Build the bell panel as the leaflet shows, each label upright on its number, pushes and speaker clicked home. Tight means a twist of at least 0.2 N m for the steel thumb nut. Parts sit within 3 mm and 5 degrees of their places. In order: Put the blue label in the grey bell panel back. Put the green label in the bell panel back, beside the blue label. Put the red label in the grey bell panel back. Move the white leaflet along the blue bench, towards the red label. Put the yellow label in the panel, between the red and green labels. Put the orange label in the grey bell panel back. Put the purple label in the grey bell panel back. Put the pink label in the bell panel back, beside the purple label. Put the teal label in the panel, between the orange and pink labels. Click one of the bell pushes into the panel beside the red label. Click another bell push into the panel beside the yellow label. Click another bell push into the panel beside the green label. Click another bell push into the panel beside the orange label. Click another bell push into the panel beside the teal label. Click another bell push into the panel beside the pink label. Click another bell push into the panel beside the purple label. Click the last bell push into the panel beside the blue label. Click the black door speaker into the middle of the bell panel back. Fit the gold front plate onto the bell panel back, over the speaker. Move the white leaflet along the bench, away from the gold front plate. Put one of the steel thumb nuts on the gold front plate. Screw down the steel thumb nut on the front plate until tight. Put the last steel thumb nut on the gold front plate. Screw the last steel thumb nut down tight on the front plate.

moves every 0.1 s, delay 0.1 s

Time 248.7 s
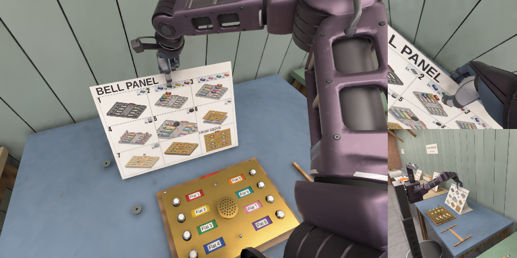C550 R483579365505599487469514594024t512520605i520557605m505557606r492534556l482532550e548520318

Rt500505500i500495500m500494500
Rt500505500i500495500m500494500
Rt500505500i500495500m500494500
Rt500505500i500495500m500494500
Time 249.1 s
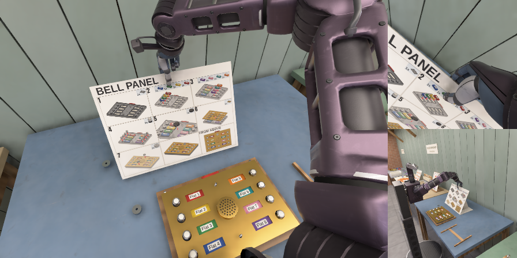C550 R483579365505599487469514594012t513526605i520551605m505550606r492534556l482532550e548520318

Rt500505500i500495500m500494500
Rt500506500i500494500m500495500
R500499498t500506500i500495500m500499499
R504493487t501508497i499497498m500495497r500500499
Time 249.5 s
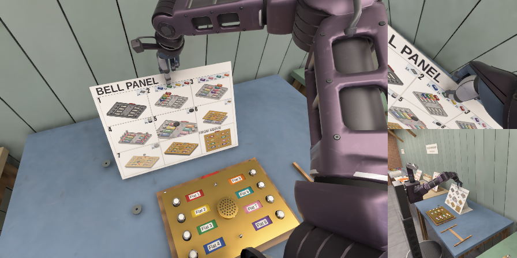C550 R483579365505599487469514594002t513531605i520546606m505545607r492534556l482532550e548520318

R509486472t502516493i498492496m499492495r500500498l500501499
R513480459t503523489i497489494m499489494r500500497l500500498e526481485
R515477454m499488493e526480483
R512472461i497490495m499487493r500500498l501500498e522481483
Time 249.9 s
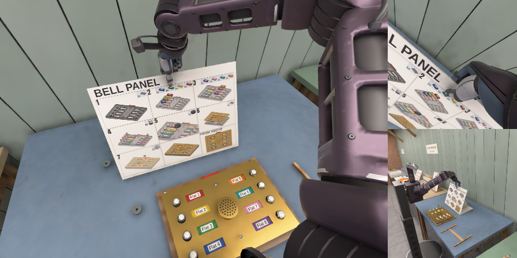C550 R486575357504599487469514594000t513534604i520544605m505544606r492534554l482533549e553516314

R508467472r500500498l501501498e516484485
R508464487i498490496m500489494r500500498e513487487
R512465499499499500500e513492489
R520475508t501522490m498491495r500500498l500500498
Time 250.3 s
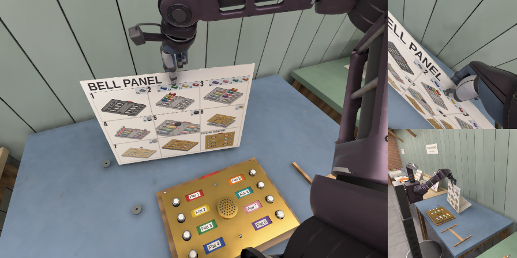C550 R490564346504599487469513594000t514533604i518544605m506542605r492534551l483533546e560510309

R527488513500499500500
R533496516500499500500
R537498518500498500500r500501498l500501498
R539499518e526513494
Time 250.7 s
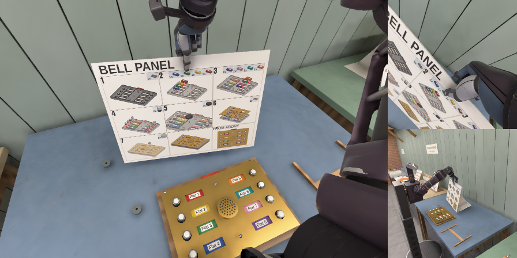C550 R499558350504599487468514594000t514533604i520545605m506543605r492534550l482533545e568512306

R539499518501498499500e524512493
R538498518e522512493
R538498518500499499500r499501499l500501500e520514494
R536499517500499500500e518513495
